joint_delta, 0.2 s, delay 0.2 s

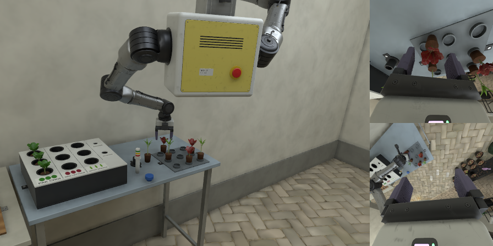R joints 131 37 -112 83 121 -98 41, 545 -248 704, 0 0 -100, 0 -100 0, 94. L joints 53 20 -96 86 56 -71 64, 436 51 101, -1 1 -100, -17 -98 -1, 68. Torso joints 560. Base. Camera -1007 407 706, 90 -29 -33, -29 -96 7

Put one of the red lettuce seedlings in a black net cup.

L476487498456482532489494 B500500500
